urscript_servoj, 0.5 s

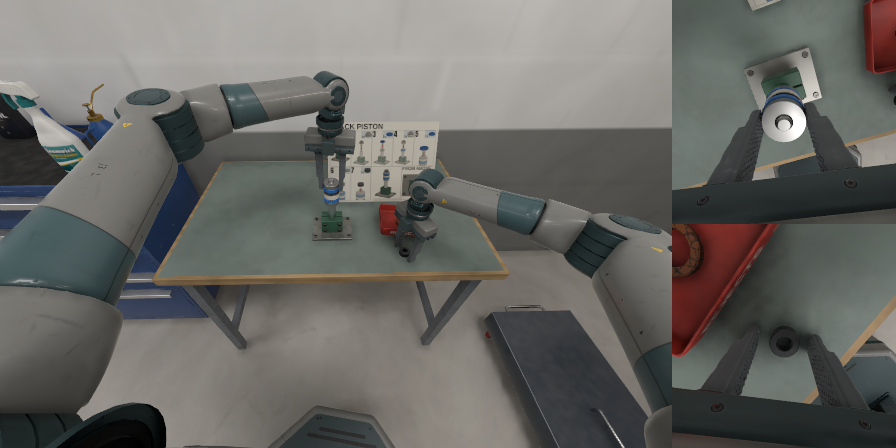R joints 75 28 -88 88 -103 84 -65, 649 -142 794, -1 1 -100, -83 -56 0, 58. L joints 96 20 -95 71 97 -89 51, 723 111 979, 0 0 -100, 0 -100 0, 49. Torso joints 685. Base. Head 8 45. Camera 138 11 1412, 69 10 -71, 14 -99 0
servoj([1.3060, 0.4970, -1.5396, 1.5283, -1.7964, 1.4608, -1.1273]) # right
rq_move(139) # right
servoj([1.6828, 0.3453, -1.6647, 1.2457, 1.6884, -1.5501, 0.8895]) # left
rq_move(157) # left
set_torso([0.685])
set_base([0.000, 0.000, 0.0000])
set_head([0.1437, 0.7884])

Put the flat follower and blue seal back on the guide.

servoj([1.3055, 0.4976, -1.5399, 1.5281, -1.7970, 1.4596, -1.1279]) # right
servoj([1.6782, 0.3437, -1.6880, 1.2466, 1.6918, -1.5251, 0.8893]) # left
rq_move(181) # left
set_head([0.1436, 0.7873])
